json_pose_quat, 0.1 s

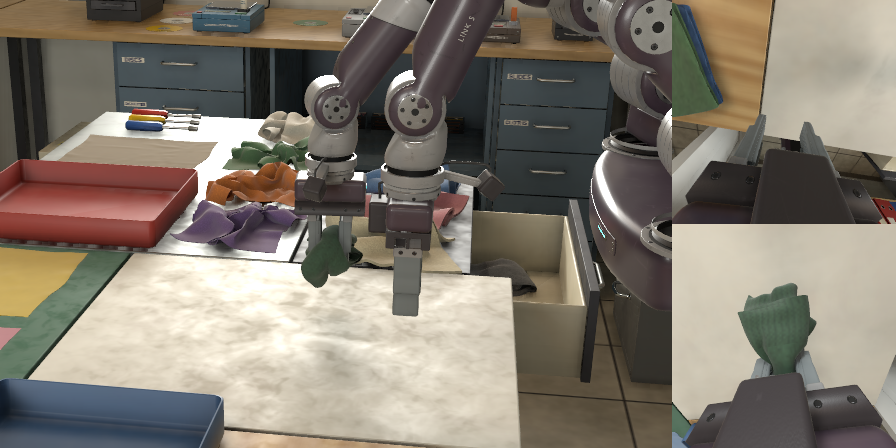R 501 -45 899, -1 1 -100, -100 -7 0, 29. L 382 199 962, 0 0 -100, 0 -100 0, 50. Base. Camera 336 1318 1456, 11 -93 -34, -99 -12 2
{"right": {"position": [0.501, -0.045, 0.899], "rotation": [0.000, -0.731, 0.682, 0.004], "gripper": 0.029}, "left": {"position": [0.382, 0.199, 0.962], "rotation": [0.001, 1.000, 0.002, 0.001], "gripper": 0.050}, "base": [0.000, 0.000, 0.000]}

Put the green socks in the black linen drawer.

{"right": {"position": [0.488, -0.061, 0.904], "rotation": [-0.001, -0.740, 0.672, 0.004], "gripper": 0.028}, "left": {"rotation": [0.000, 1.000, 0.002, 0.001]}}
